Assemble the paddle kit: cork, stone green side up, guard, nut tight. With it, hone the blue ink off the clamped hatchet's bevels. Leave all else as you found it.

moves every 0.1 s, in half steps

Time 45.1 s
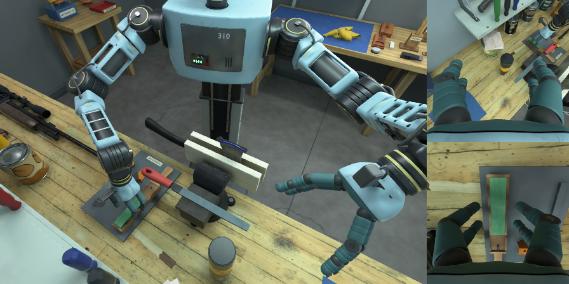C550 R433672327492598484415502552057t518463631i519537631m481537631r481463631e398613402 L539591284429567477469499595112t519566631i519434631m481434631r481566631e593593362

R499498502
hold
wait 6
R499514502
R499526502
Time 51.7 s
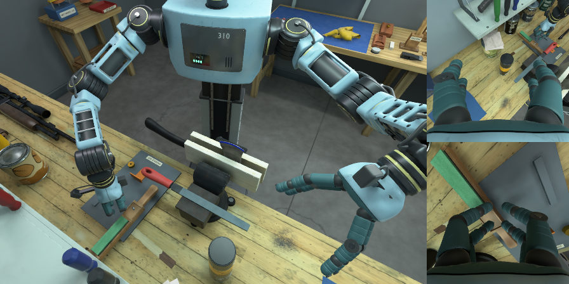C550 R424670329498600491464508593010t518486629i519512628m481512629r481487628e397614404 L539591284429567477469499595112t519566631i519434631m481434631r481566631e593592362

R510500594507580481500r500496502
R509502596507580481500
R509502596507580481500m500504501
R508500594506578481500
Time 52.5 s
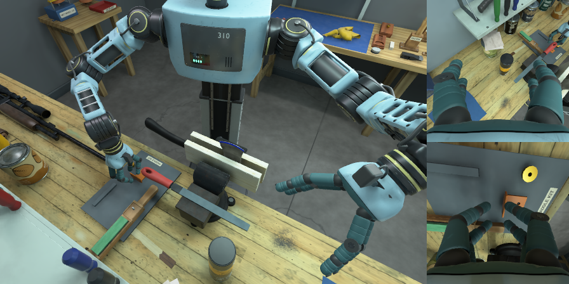C550 R427671356510599492546502589021t518481631i519519631m481519631r481481631e385615427 L539591285429567477469499595112t519566631i519434631m481434631r481566631e593592362

R503504529502524494500
R502504516503512497500
hold
hold
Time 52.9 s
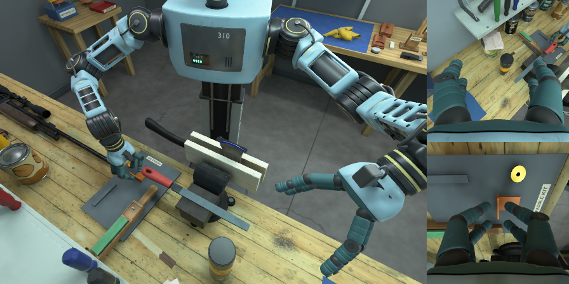C550 R427671359512599493553500585021t518481631i519519631m481519631r481481631e384614430 L539591284429567477469499595112t519566631i519434631m481434631r481566631e592592362

hold
hold
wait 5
R501510503
R504522501
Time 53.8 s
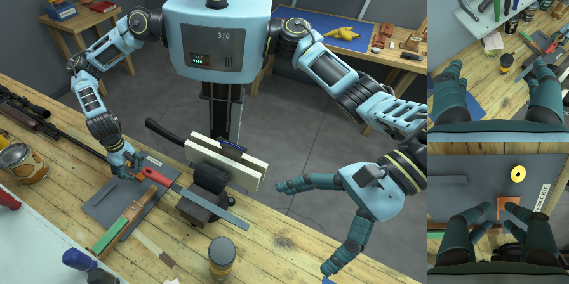C550 R427672359512599493553500585021t518481631i519519631m481519631r481481631e384614430 L539591284429567477469499595112t519566631i519434631m481434631r481566631e593592362

R504530500
R504530500
R504528500
R504524501498502499500
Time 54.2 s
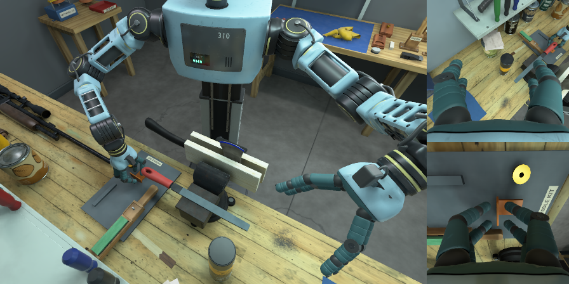C550 R428677358512599493553500585021t518481631i519519631m481519631r481481631e385616430 L539591284429567477469499595112t519566631i519434631m481434631r481566631e593592362

R502516501
hold
hold
Rt500506500i500496500m500495500r500504500
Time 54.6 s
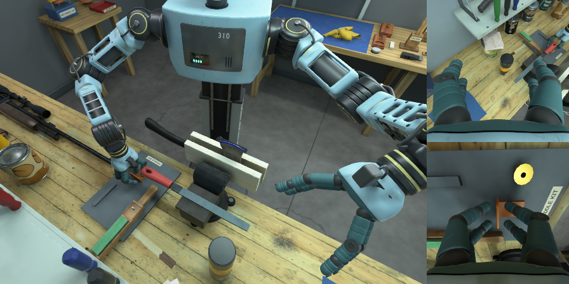C550 R428679358512599492554500584021t518481631i519519631m481519631r481481631e386617430 L539591284429567477469499595112t519566631i519434631m481434631r481566631e593592362

hold
Rt500506499i500496500r500504500
Rt500506499i500496500m500495500r500504500
Rt500505500i500496500m500495500r500504500
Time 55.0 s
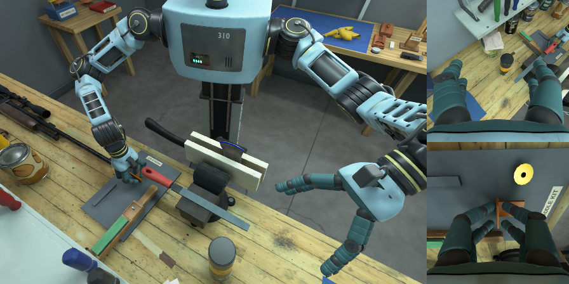C550 R428679358512599492554500584008t518489631i519514631m481513631r481486631e386617430 L539591284429567477469499595112t519566631i519434631m481434631r481566631e593592362

Rt500504500i500496500r500504500
Rt500504500i500496500m500495500r500504500
Rt500505500i500496500m500495500r500504500
Ri500495500m500495500r500504500
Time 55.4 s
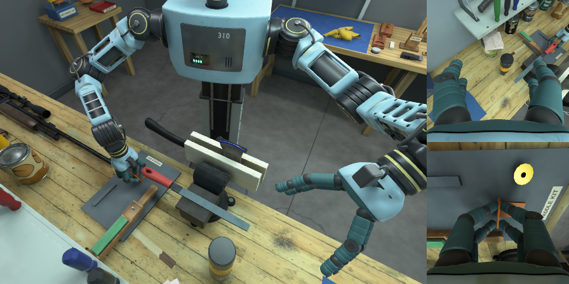C550 R428679358512599492554500584001t518493631i519511631m481508631r481490631e386617430 L539591284429567477469499595112t519566631i519434631m481434631r481566631e593592362

Rt500501500i500499500m500499500r500501500
Rt500506497i500490496m500491496r500509496
Rt500512493i500482490m500482490r500517491
Rt500516491i500476486m500477486r500523487
hold
Rt500514492r500521488
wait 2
R499478502
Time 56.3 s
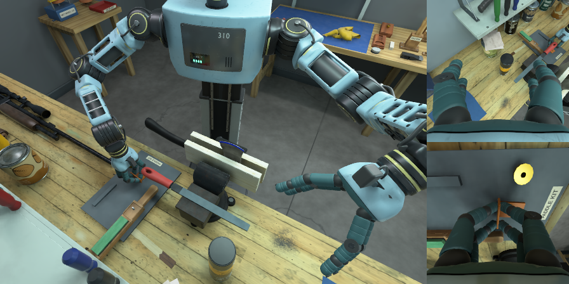C550 R428679358512599492554500584000t519495630i519509631m481506630r481492630e386617430 L539591284429567477469499595112t519566631i519434631m481434631r481566631e593592362

R498454499
R491432484
R483426463
R470444430
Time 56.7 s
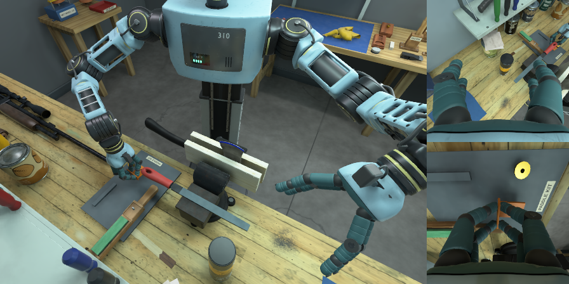C550 R427670356512599492554500584000t519495630i519509631m481506630r481492630e385615428 L539591285429567477469499595112t519566631i519434631m481434631r481566631e593592362

R463468399
R477488381
R499498373499498502500
R525500379499498502500
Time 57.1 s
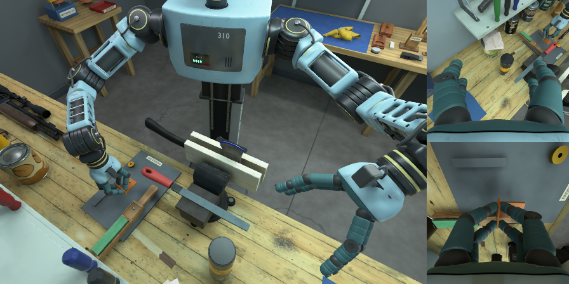C550 R423666338513599493553499585000t519495630i519509631m481506630r481492630e391616414 L538591284429567477469500595112t519566631i519434631m481434631r481566631e593592362

R538500390
R538504416
R527510444
R516510472
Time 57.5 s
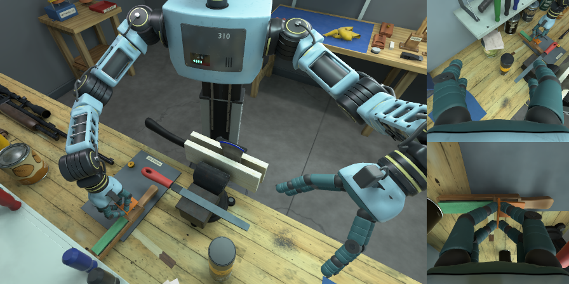C550 R428667322512599494553499585000t519495630i519509631m481506630r481492630e402615400 L539591284429567477469499595112t519566631i519434631m481434631r481566631e593593362

R506508490
hold
hold
hold
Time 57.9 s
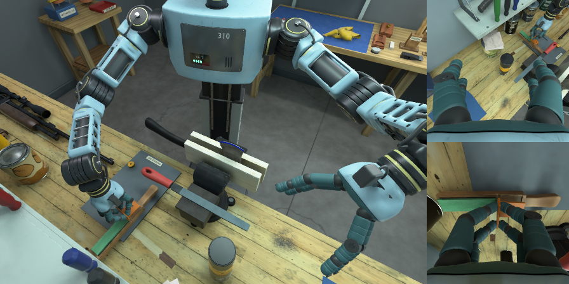C550 R429668320512599493553500585000t519495630i519509631m481506630r481492630e404615399 L539591284429567477469499595112t519566631i519434631m481434631r481566631e593593362

R499498502
R499498502
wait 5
R499502502499492497500
R497504503497486497500
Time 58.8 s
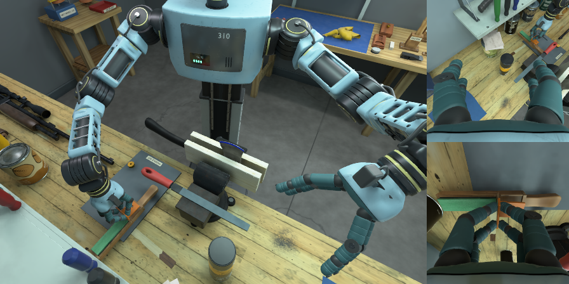C550 R429668320512599493552500585000t519495630i519509631m481506630r481492630e404615399 L539591284429567477469499595112t519566631i519434631m481434631r481566631e593593362

R497506503497486497500
R499506504
R499506504
R499506502
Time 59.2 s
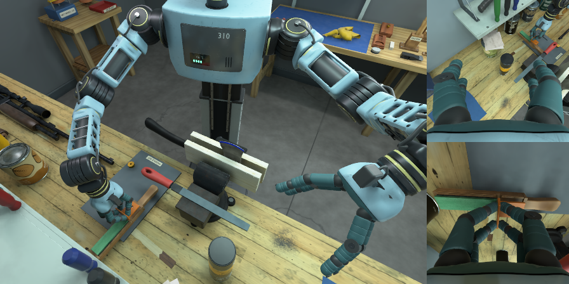C550 R429669320514599493547500588000t519495630i519509631m481506630r481492630e404616399 L539591284429567477469499595112t519566631i519434631m481434631r481566631e593593362

R499508502499500497500
R499508502496500494500
R499510504494500489500
R496510505493500486500
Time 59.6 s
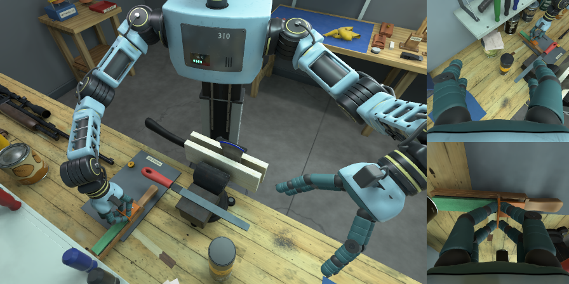C550 R429671320517598491547500588000t519495630i519509631m481506630r481492630e403616400 L539591284429567477469499595112t519566631i519434631m481434631r481566631e593593362

R496510505492500488500
R496508505493500491500
R498506506
R498504506
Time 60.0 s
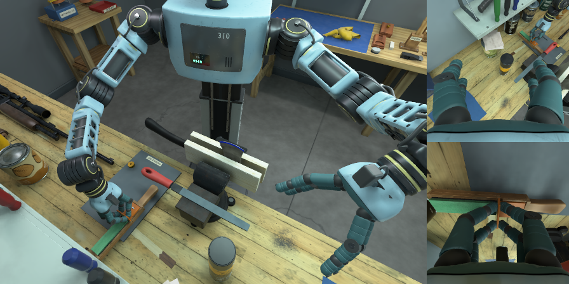C550 R428673320522597487547501588000t519495630i519509631m481506630r481492630e402618403 L539591284429567477469499595112t519566631i519434631m481434631r481566631e593593362

R499502504504500506500
R502502501508500512500
R504502500509500514500
R504502500507500514500
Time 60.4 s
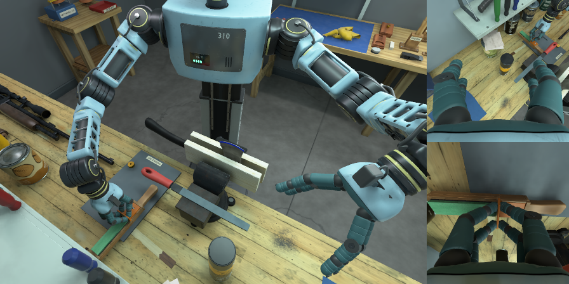C550 R428673320518598491547500588000t519495630i519509630m481506630r481492630e403617401 L539591284429567477469499595112t519566631i519434631m481434631r481566631e593592362

R502500501504500510500
hold
R499500502
hold
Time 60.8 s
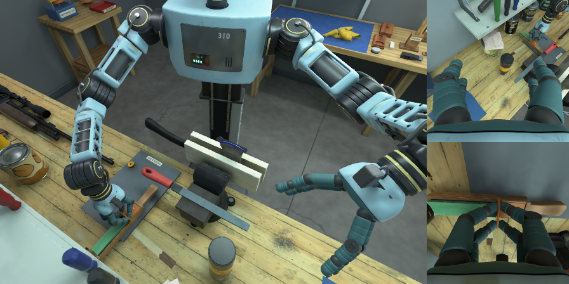C550 R429673320513599493547500588000t519495630i519509631m481506630r481492630e404617399 L539591284429567477469499595112t519566631i519434631m481434631r481566631e593593362

hold
Rt500510495i500483491m500483491r500516492
Rt500504499i500494498m500494498r500506498
Rt500499500i500501500m500501500r500499500
Rt500497500i500503500m500503500r500497500
Rt500495500i500505500m500505500r500495500
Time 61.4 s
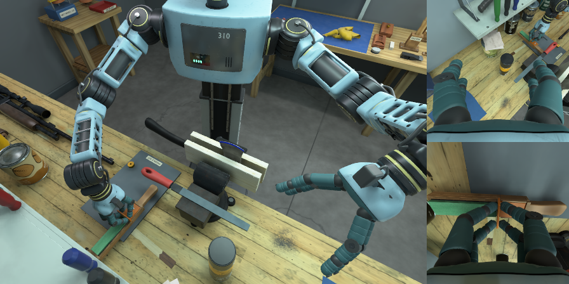C550 R429673320513599493547500588003t519492631i519511631m481509631r481490631e404617399 L539591284429567477469499595112t519566631i519434631m481434631r481566631e593593362

Rt500492500i500506500m500507500r500493500
Ri500504500r500496500
Rt500496500i500501500
R500496504m500501500
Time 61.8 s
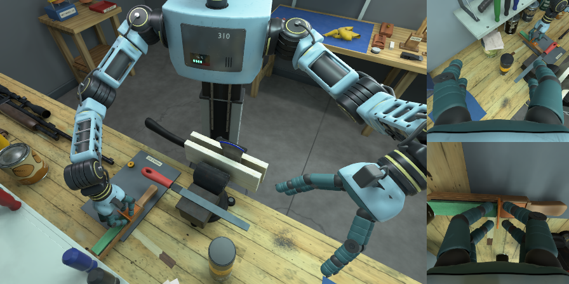C550 R429674320513599493547500588014t519485631i519515631m481515631r481485631e404617399 L539591284429567477469499595112t519566631i519434631m481434631r481566631e593593362

R500478506
R497462512500494500500t500493500i500506500m500507500r500493500
R491460538499476502500t500488500i500512500m500512500r500488500
R486472568499454504500
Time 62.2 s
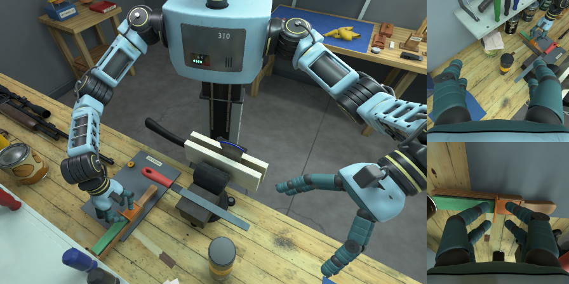C550 R428669323513599493540501592029t519477631i519522631m481522631r481478631e402616401 L539591284429567477469499595112t519566631i519434631m481434631r481566631e593593362

R480486593500436506500
R478496608499426508500
R477498611499424508500
R478500614499422508500
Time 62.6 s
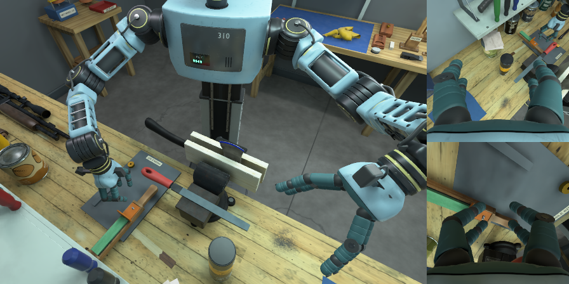C550 R424667340510599496501504600038t519473631i519527631m481527631r481473631e392614412 L539591284429567477469499595112t519566631i519434631m481434631r481566631e593593362

R481500611499422508500
R487500609501420509500
R492500607501420509500
R497500604501420509500
